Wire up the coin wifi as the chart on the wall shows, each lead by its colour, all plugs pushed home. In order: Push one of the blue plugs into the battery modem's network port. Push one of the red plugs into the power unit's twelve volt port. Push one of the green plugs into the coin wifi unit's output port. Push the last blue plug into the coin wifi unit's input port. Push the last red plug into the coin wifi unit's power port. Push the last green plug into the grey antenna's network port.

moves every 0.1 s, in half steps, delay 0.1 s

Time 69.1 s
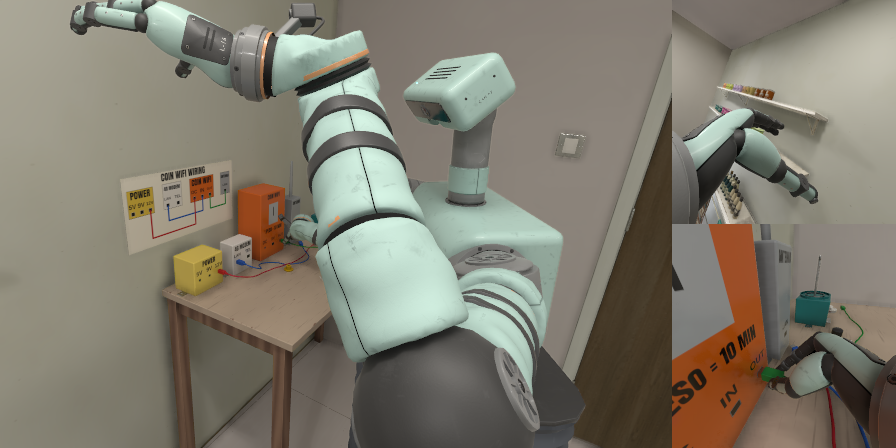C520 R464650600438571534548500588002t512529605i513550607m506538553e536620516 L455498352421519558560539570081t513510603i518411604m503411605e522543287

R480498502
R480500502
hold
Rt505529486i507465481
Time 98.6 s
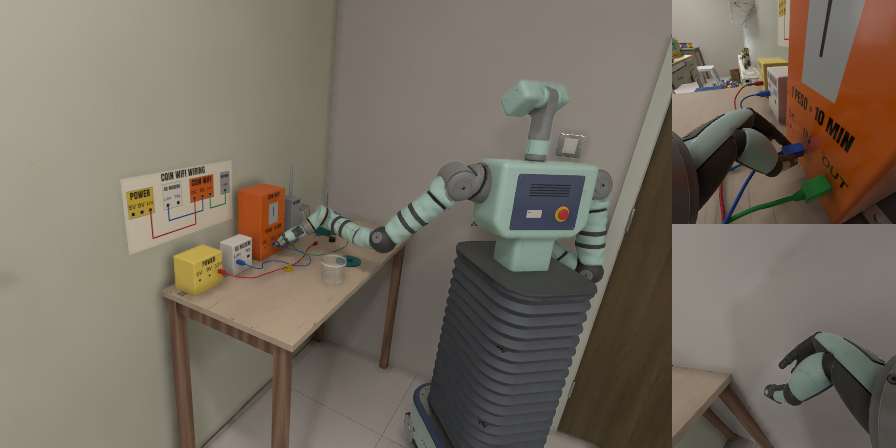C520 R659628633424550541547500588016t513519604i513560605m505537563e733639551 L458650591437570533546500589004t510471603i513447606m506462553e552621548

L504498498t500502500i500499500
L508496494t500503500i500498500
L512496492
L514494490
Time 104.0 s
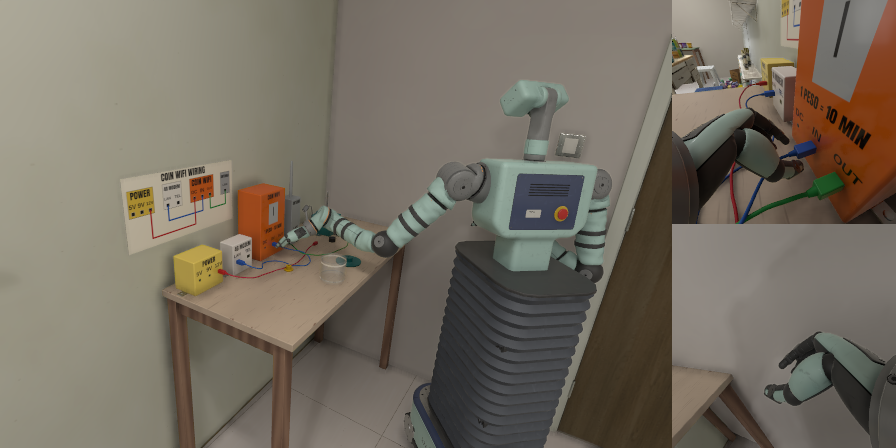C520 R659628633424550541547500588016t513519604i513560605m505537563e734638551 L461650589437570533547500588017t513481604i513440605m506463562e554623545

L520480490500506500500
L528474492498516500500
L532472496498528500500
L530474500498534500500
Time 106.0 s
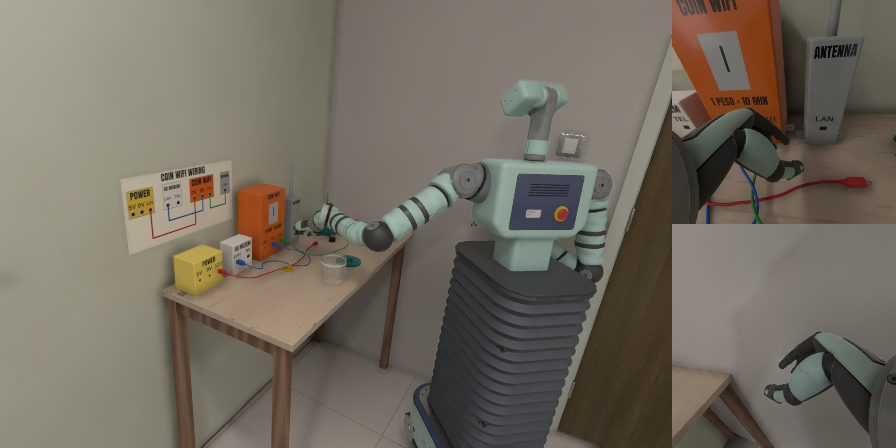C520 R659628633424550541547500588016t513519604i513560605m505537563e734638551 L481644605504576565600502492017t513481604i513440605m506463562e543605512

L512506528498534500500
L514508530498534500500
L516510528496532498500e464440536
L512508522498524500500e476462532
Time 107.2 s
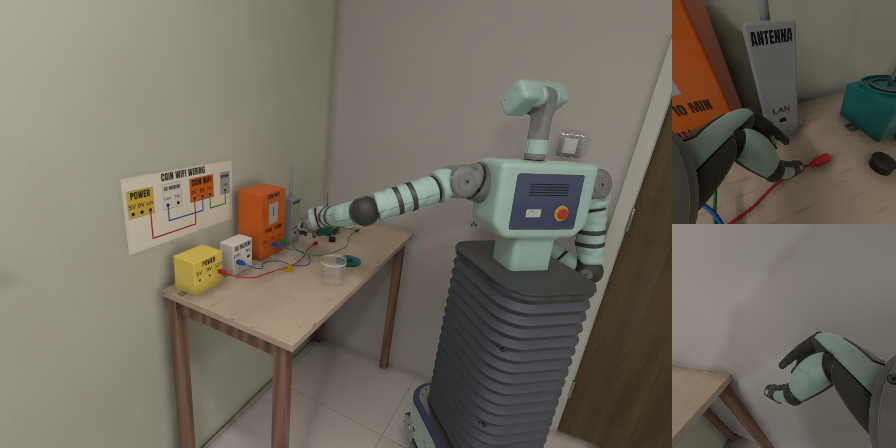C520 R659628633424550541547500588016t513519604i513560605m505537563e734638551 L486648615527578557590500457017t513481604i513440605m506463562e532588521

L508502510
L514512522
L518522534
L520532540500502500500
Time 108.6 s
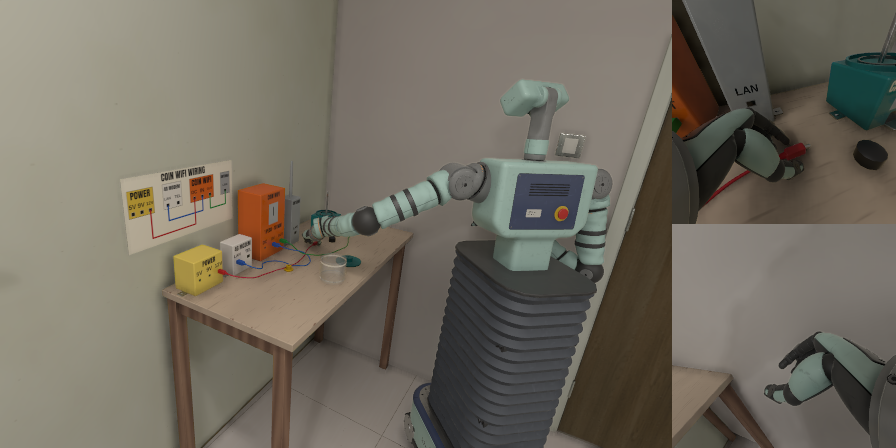C520 R659628633424550541547500588016t513519604i513560605m505537563e734638551 L491661625527578557590500456017t513481604i513440605m506463562e535600532

Lt500496500i500506500
Lt500496500i500506500
Lt499497500i500506499
Lt499497500i500507499
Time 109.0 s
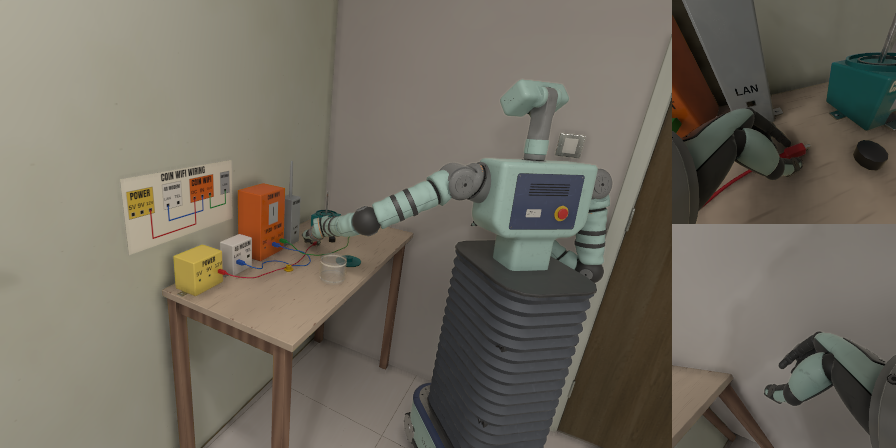C520 R659628633424550541547500588016t513519604i513560605m505537563e734638551 L491661625527578557590500456010t513477604i513445606m506463562e535600532

Lt499497500i500506500
Lt499496500
Lt499496500i500501500
Lt500497499i501504498
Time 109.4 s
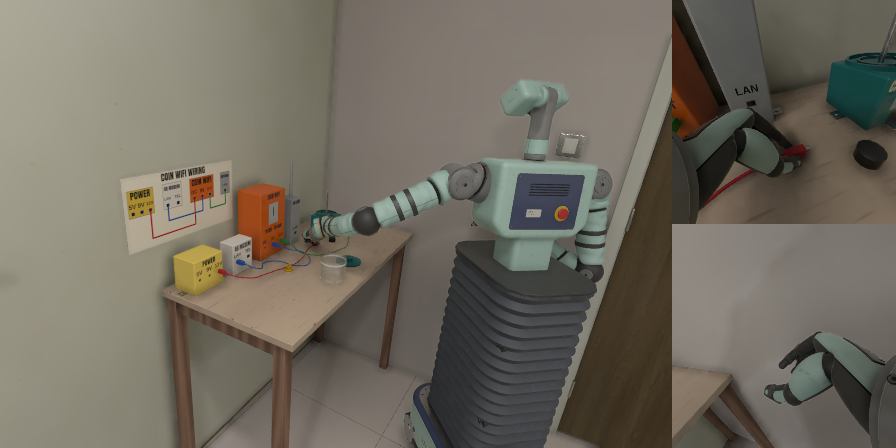C520 R659628633424550541547500588016t513519604i513560605m505537563e734638551 L491661625527578557590500456005t513475605i513451606m506463562e535600531

Lt500491497i501509496m500500498
Lt501486495i503515494m500500497
Lt500490497i501509497
Lt500495499i501505499m500500497
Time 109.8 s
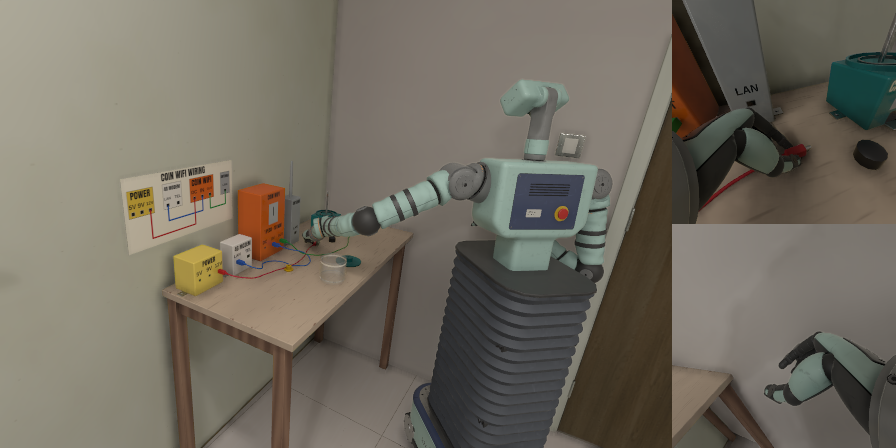C520 R659628633424550541547500588016t513519604i513560605m505537563e734638551 L491661625528578556590500456003t514473604i514453605m506463561e535600532

Lm500500497
Li501506498
Lm500500497
L502488498
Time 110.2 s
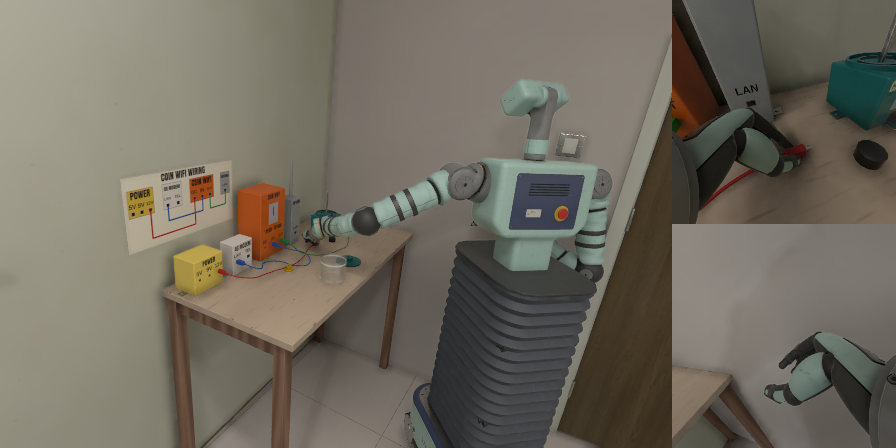C520 R659628633424550541547500588016t513519604i513560605m505537563e734638551 L491661625527578557590500456004t514474604i514452605m506463557e535600532

L502472498
L502450494500494500500
L500426486500484500500
L500414480500476500500t500493498m500500499
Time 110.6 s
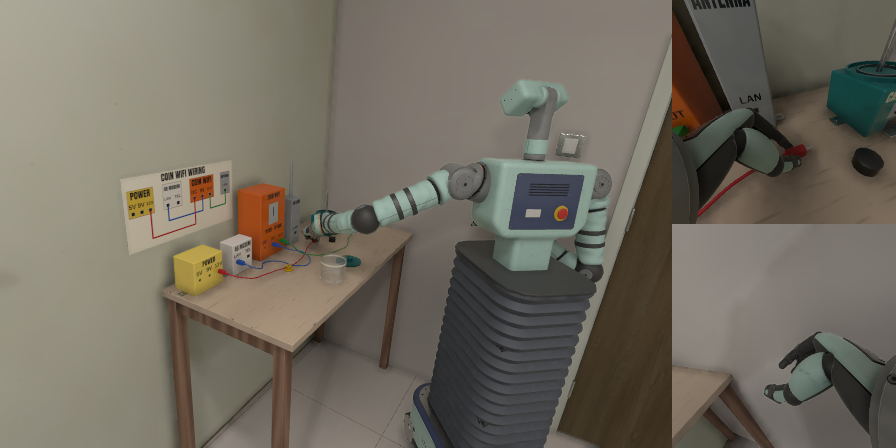C520 R659628633424550541547500588016t513519604i513560605m505537563e734638551 L491655625526578557591500458004t513474605i514453605m506463555e534597529

L496414474500470500500t500491497i501507497m500500498
L494420472502466500500t501490497i502509497
L492428468502464500500t501489496i502510496
L490436464500464500500t501488496i502512495m500499499
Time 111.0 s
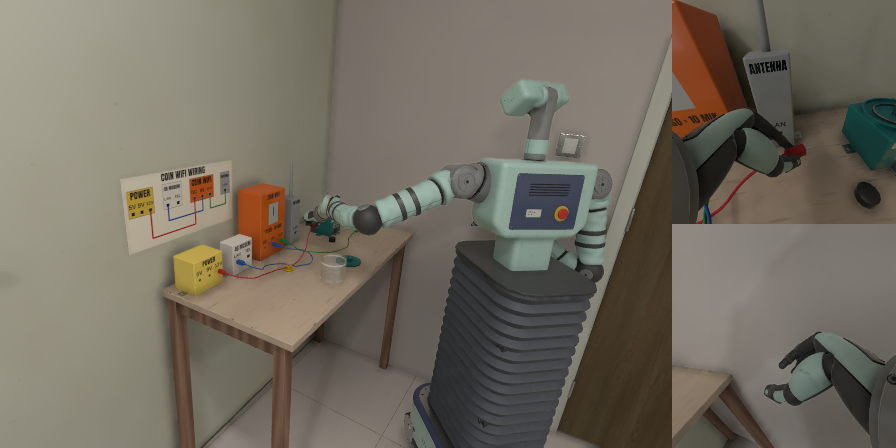C520 R659628633424550541547500588016t513519604i513560605m505537563e734638551 L489637620513578561598500479003t513473604i514452605m506463554e535595520

L488444460500464500500t502487496i502514495
L486452458500464500500i502513495
L484458456500464500500
L482468454500464500500
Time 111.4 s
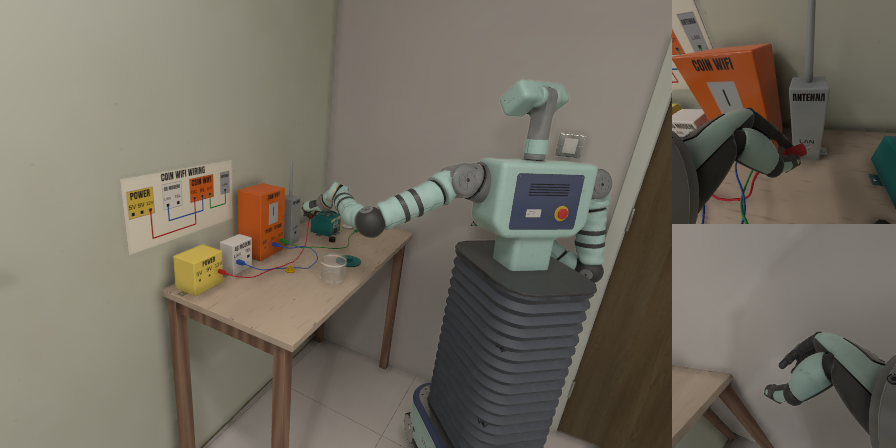C520 R659628633424550541547500588016t513519604i513560605m505537563e734638551 L485625611495578563600500507003t513473604i514453605m506462553e536595515

L480478450500464498500
L478488450500464498500
L474498450500464500500
L472508450498464500500
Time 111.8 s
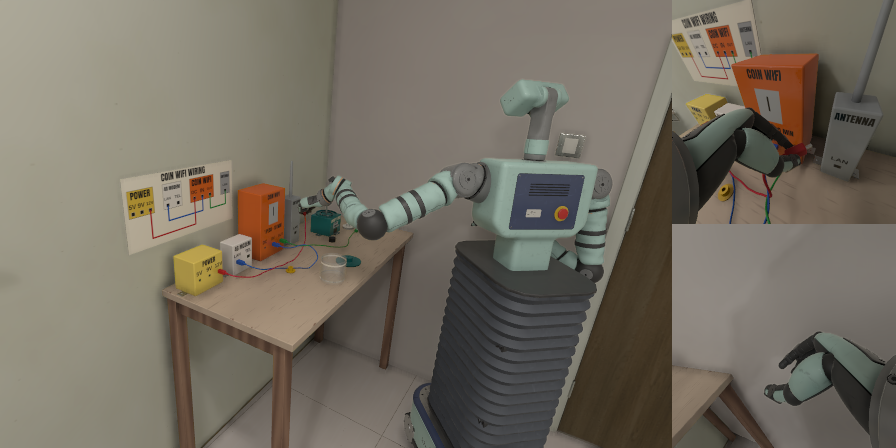C520 R659628633424550541547500588016t513519604i513560605m505537563e734638551 L480620600478577560594500534003t514473604i514453605m506462553e538596513

L472518452498464498500
L472526456500464498500e506518508
L470532458500466500500e508524514
L468538460500466500500t501491498i501509497e518546530
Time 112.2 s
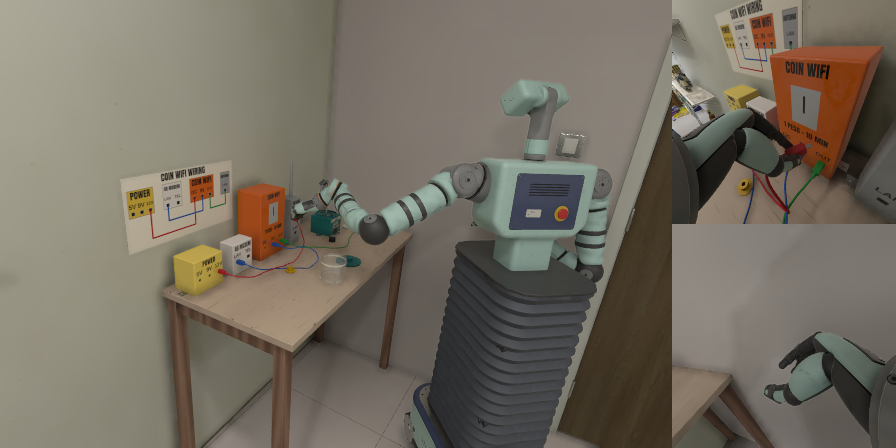C520 R659628633424550541547500588016t513519604i513560605m505537563e734638551 L472623589463577552581499558003t514473604i514453605m506462553e539600514

L468544464500464500500t501493498i501507497e526562546
L468554468498464500500t501491497i501509496e526556554
L466562472498464500500t501489497i501510496e522548560
L468562480500470502500t500488496i501512496e514530556
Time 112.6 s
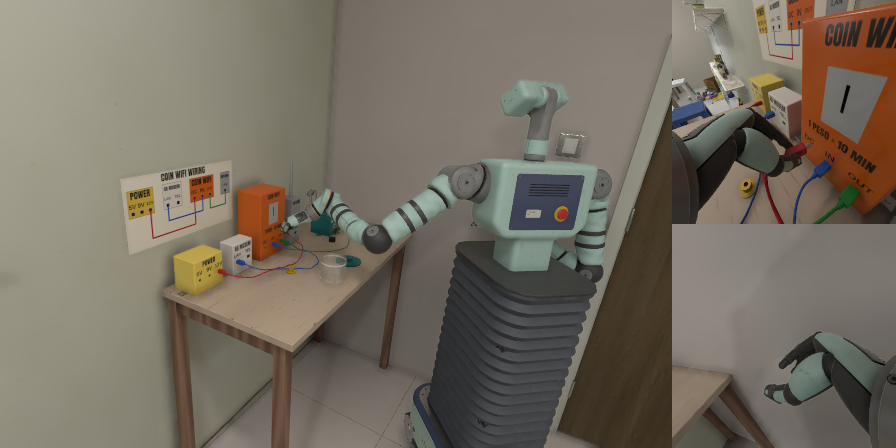C520 R659628633424550541547500588016t513519604i513560605m505537563e734638551 L464634580451578540563499578004t514474604i514453605m506462553e544611522

L472558486500478502500t500486495i502513495e510520550
L478544492500486500500e506514542
L488532500500494500500i503514494e502506526
L494518502
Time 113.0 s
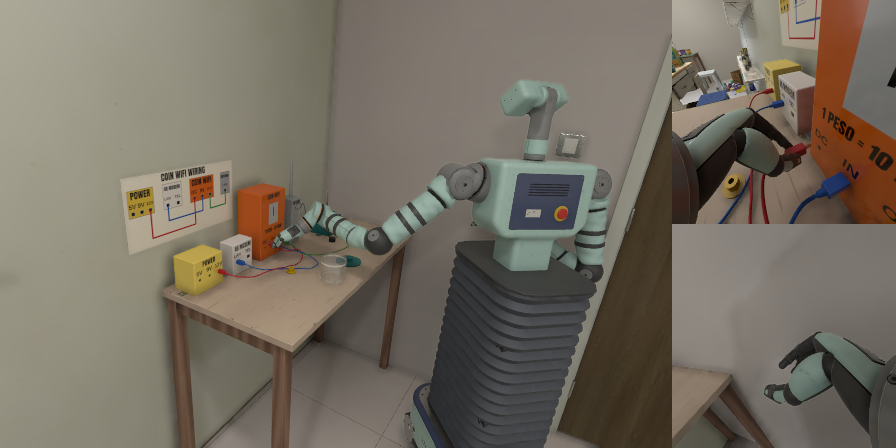C520 R659628633424550541547500588016t513519604i513560605m505537563e734638551 L457647576445578530548499588003t514473604i513453605m506462553e547617533

L498504500t500491498i501510497
Lt500494499i499506498
hold
Lm500501501
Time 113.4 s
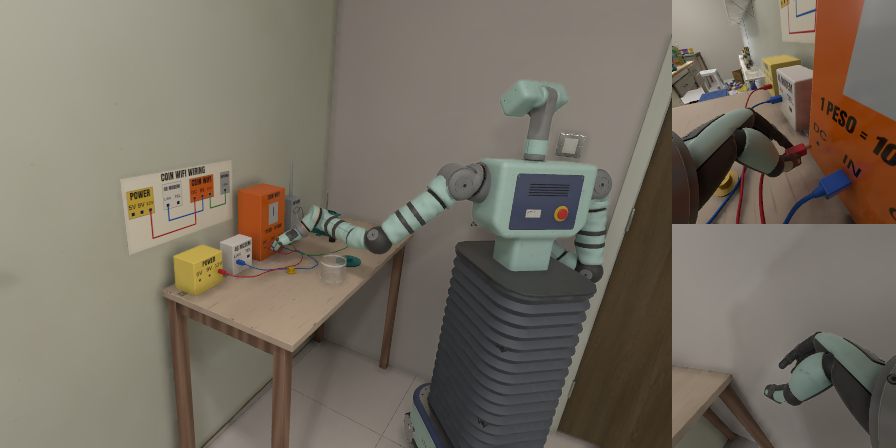C520 R659628633424550541547500588016t513519604i513560605m505537563e734638551 L456650577445578530547500588004t514473604i513452605m506462553e546617535

hold
L500496500
L496496502
L492494504
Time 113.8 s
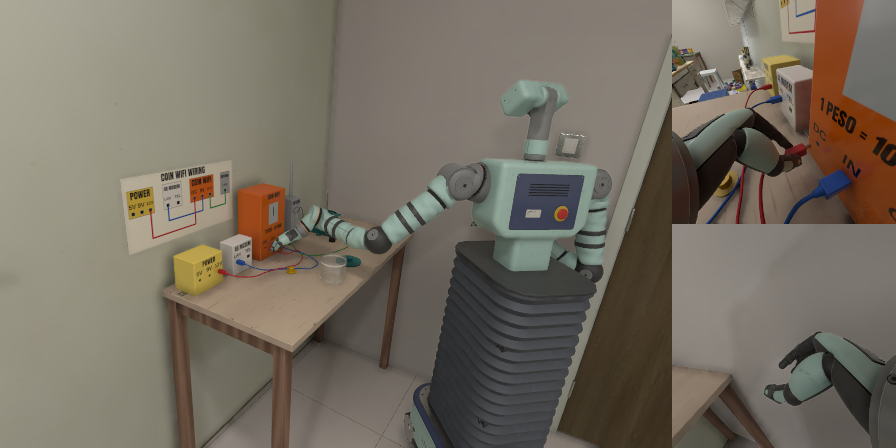C520 R659628633424550541547500588016t513519604i513560605m505537563e734638551 L456650577445578530547500588004t514474605i513452605m506463554e546616535

L494496504
L496496502
L496496502
L496496502
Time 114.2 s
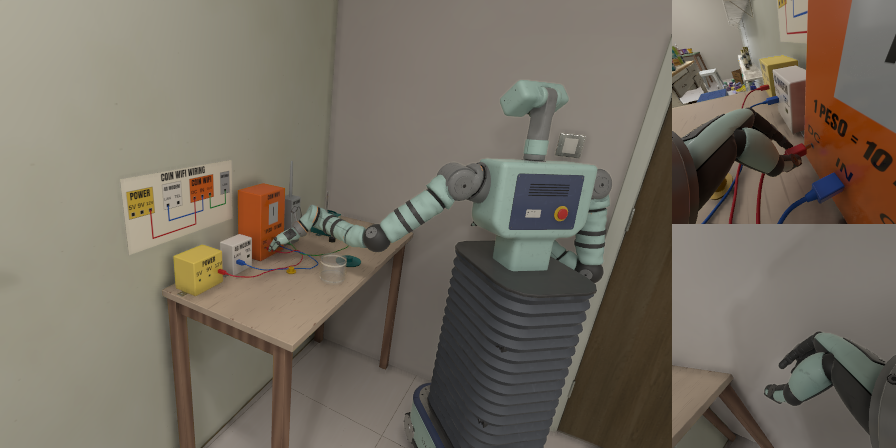C520 R659628633424550541547500588016t513519604i513560605m505537563e734638551 L454650578445578530547500588004t514474605i513452605m506463554e545615536

L496496502
hold
L498496500t500491497i501508497
Lt501490497i502509497
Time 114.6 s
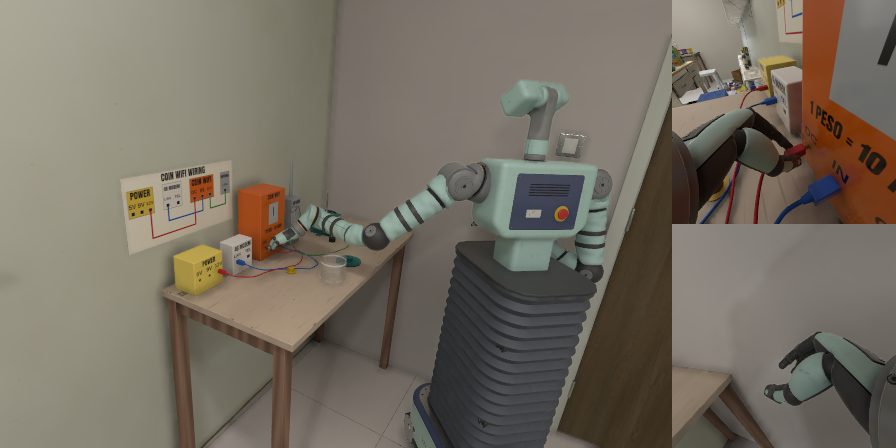C520 R659628633424550541547500588016t513519604i513560605m505537563e734638551 L453650578445578530547500588004t514474605i513452605m506463554e545615537

Lt501488496i502510496m500499499
Lt501487496i502512495
L498496502t502480492i503519491
L496496504t503473488i505526486
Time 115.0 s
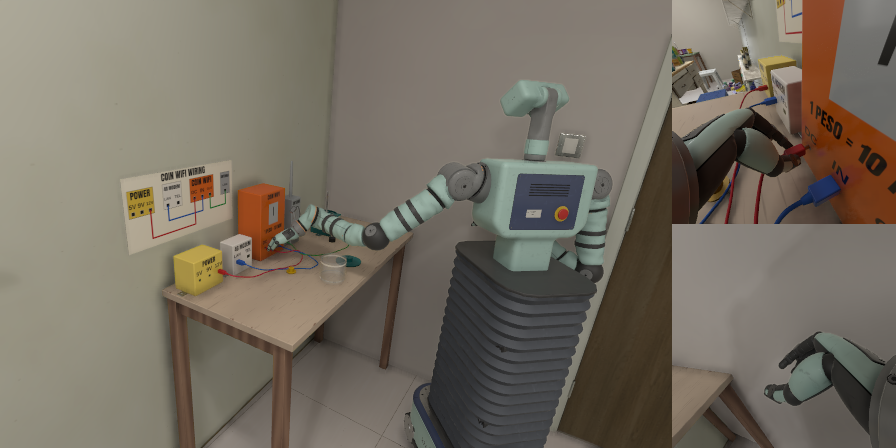C520 R659628633424550541547500588016t513519604i513560605m505537563e733638551 L453650578445578530547500588003t513473604i514453605m506462553e544615538

L494496506t504472487
L492496510i505527485
L492496512
L492496512
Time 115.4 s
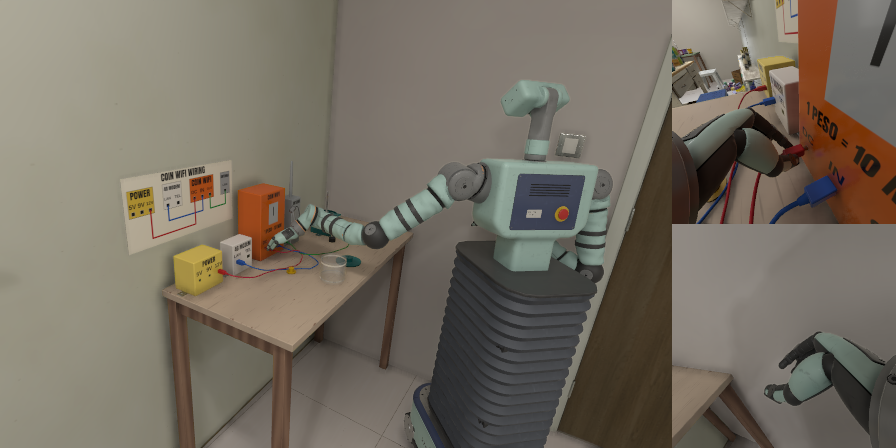C520 R659628633424550541547500588016t513519604i513560605m505537563e733638551 L452650579445578530547500588002t512472604i514453605m506462553e544614539

L490498512
L486500514
L486500514
hold
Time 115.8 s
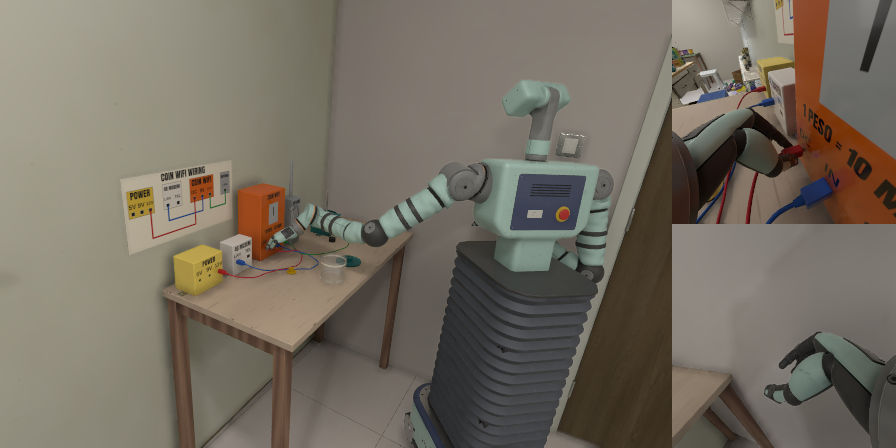C520 R659628632424550541547499588016t513519604i513560605m505537563e733638551 L451649580445578529547500588001t510471603i513452605m506462553e543613541

Lt505474488
hold
hold
L492498510
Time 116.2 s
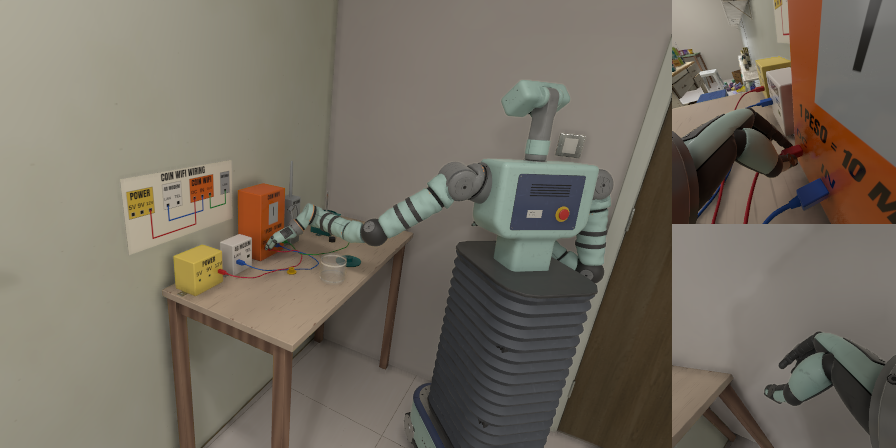C520 R659628632424550541547499588016t513519604i513560605m505537563e733638551 L450650580445578529547500588002t510471603i513452605m506462553e543613542

L490498512
hold
hold
L496498508
L502498502
